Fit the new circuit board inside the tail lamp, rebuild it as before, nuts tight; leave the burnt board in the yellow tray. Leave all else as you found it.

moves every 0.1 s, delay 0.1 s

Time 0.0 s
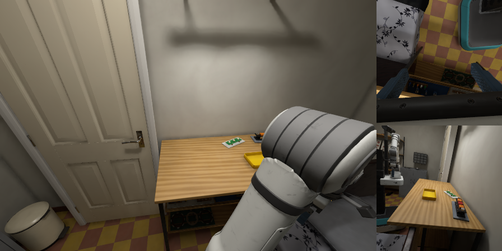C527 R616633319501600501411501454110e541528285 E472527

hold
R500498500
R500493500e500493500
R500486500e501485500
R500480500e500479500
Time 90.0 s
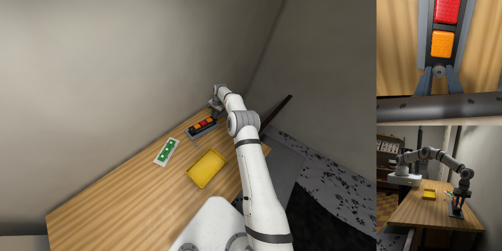C550 R548670413500600500423500564024e548588323 E545550

R501500502500445500500
R501500502500444501500
R501500502500444501500
R500500502501444501500
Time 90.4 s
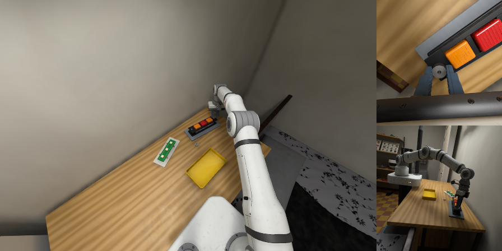C550 R549670412500600499401500487024e548589323 E545550

R500500502501444500500
R500500502500444500500
R500500502500444501500
R500500502500444501500
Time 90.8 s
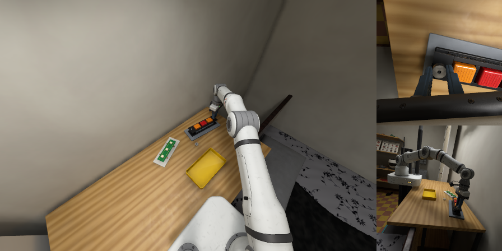C550 R549670413500600499444500417024e548589323 E545550

R500500501500444501500
R500500501500444501500
R500500501500445501500
R500500501500445501500
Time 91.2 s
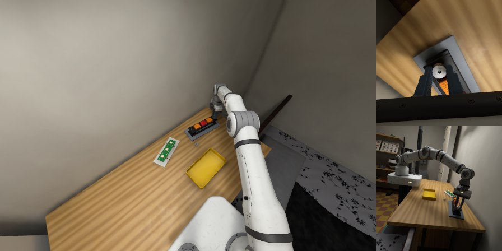C550 R549670413500600499523499403024e548589323 E545550

R500500501500444501500
R500500500501444501500
R500500500501452500510
R500499500500490500509
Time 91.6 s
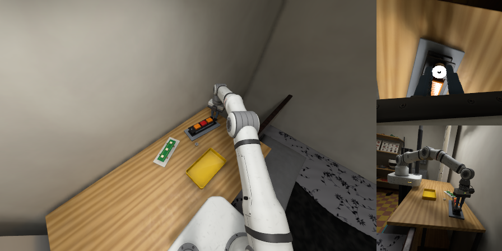C550 R549670413500600500588500452024e548589323 E545550

R500499500500532500500
R500499500500552500500
R500499500500556500500
R500500500500556499500
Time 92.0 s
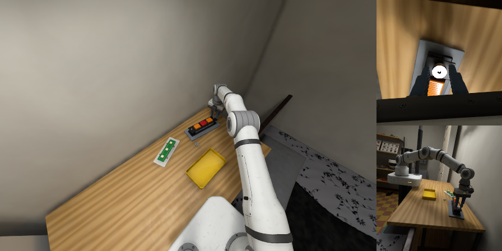C550 R549670413500600500573500432033e548588323 E545550

R500500500500556499500
R499500499501555499500
R500499499501555499500
R500499500500556500500
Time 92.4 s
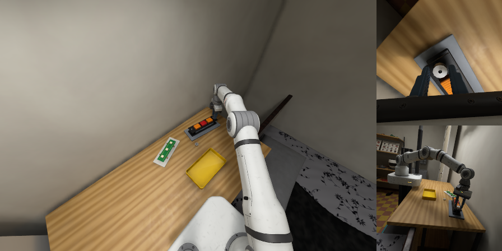C550 R549670413500600500498500400033e548588323 E545550

R500500500500556500500
R500500500500556500500
R500499500500556500500
R500500500500556499500
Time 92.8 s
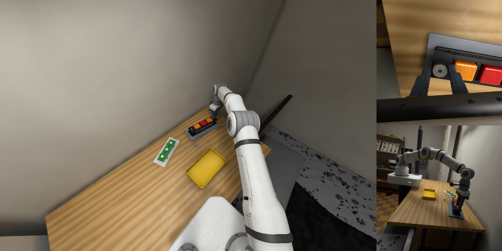C550 R549670413500600500425500434033e548588323 E545550

R500500500500556499500
R500500500501555500500
R500499499501555500500
R500499499500556500500
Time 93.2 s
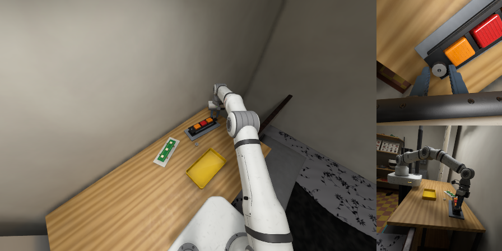C550 R549670413500600500401500511033e548588323 E545550

R500500500500556499500
R500501500500556499500
R500500500500556500500
R500500500500556500500
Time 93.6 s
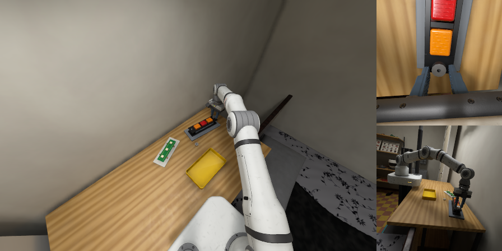C550 R549670413500600500442500581033e548588323 E545550

R500500500501556500500
R499500500501555499500
R500500500500555499500
R500501500500556500500
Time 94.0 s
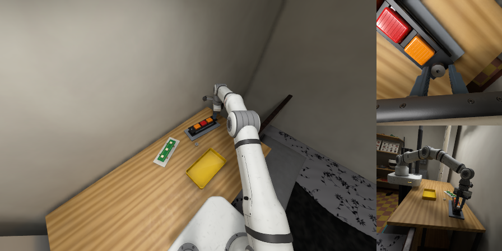C550 R549670413500600500521500598033e548588323 E545550

R500500500501549500487
R500499499500510500500
R500499499500468500500
R500500500500448500500
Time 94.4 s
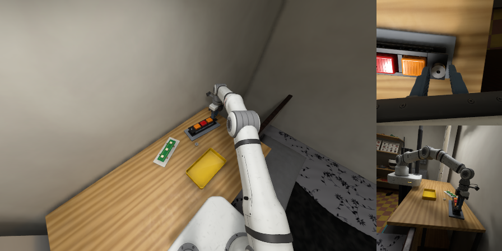C550 R549670413500600500569500572031e548588323 E545550

R501499501500444500500
R501499501500443500500
R501499501500443501500
R501499501500443501500
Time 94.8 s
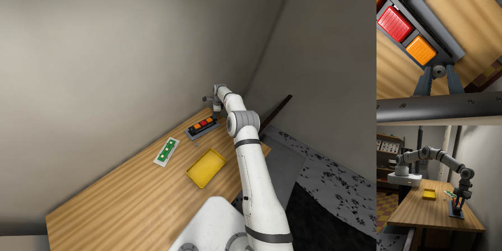C550 R548670413500600500497500600025e548588323 E545550

R501499501500444500500
R501499501500444500500
R501499501500443500500
R501498501500443500500
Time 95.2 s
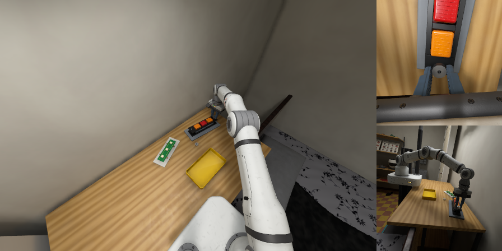C550 R548670413500600500424500565025e548588323 E545550

R501498502500444500500
R501498502500444501500
R501498502501443501500
R500498502501443501500
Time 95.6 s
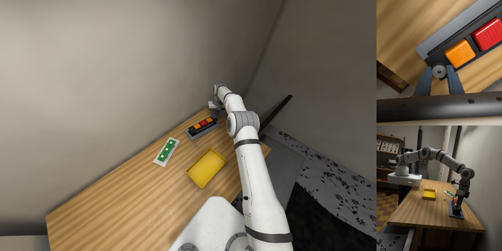C550 R549670412500600499401500487025e548589323 E545550

R500498501501444500500
R500498501500444500500
R500498501500443501500
R500498501500443501500
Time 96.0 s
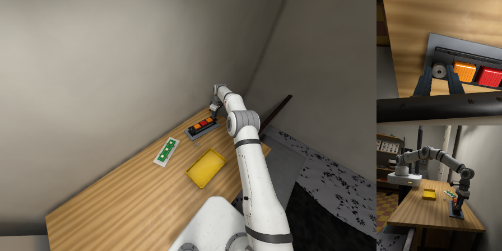C550 R549670412500600500443500418025e548588323 E545550

R500498501500444501500
R500497501500444500500
R500497501500444500500
R500499501500444501500
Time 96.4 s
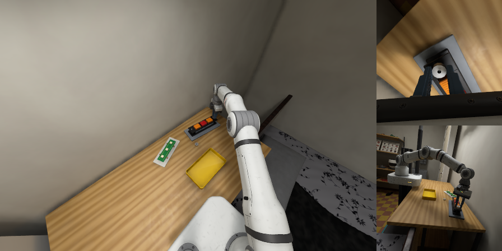C550 R549669413500600500523500403025e548588323 E545550

R500500500500444501500
R501500500500444501500
R500499500500448500500
R500499500500468500500
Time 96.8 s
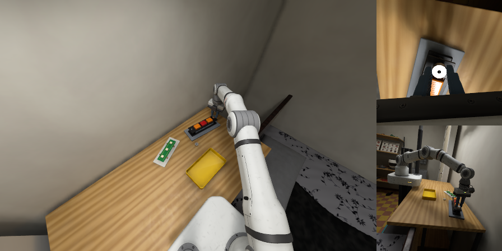C550 R549669413500600500588500452025e548588323 E545550

R500500500500488500500
hold
hold
R500493500
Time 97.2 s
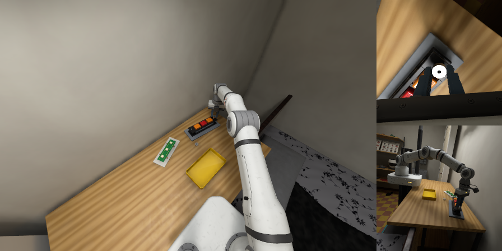C550 R549669413500600500598500480025e548588323 E545550

R500487500500501500500
R502486500500502500500
R506490500500506500500
R516496499500516500500
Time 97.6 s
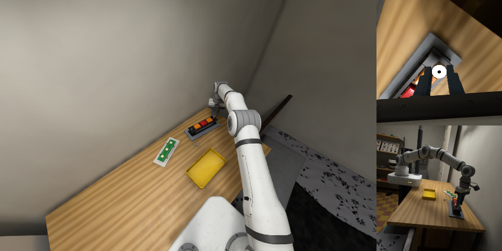C550 R549665413500600500598500478025e548586322 E545550

R527504498500528500500
R538517498500538500500
R543529498500543499500
R536537499500536499500
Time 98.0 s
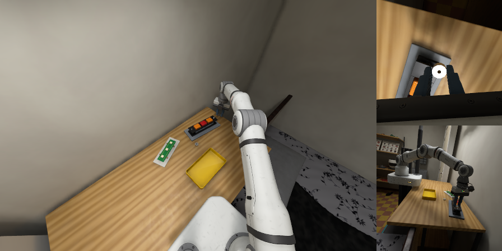C550 R560667412500600500582500443025e554587322 E545550

R524539499500525500500
R512531499501513500500
R504520499
R500509500
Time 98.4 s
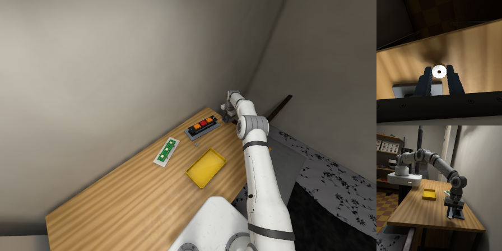C550 R571683411500600500554500416025e560596323 E545550

R500503500500500500511
hold
hold
hold
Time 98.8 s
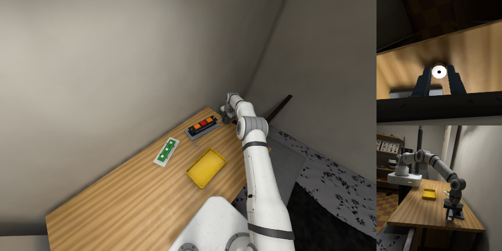C550 R572685412500600500553500415033e560597324 E545550

hold
hold
R499493500
R497484499
R489470497
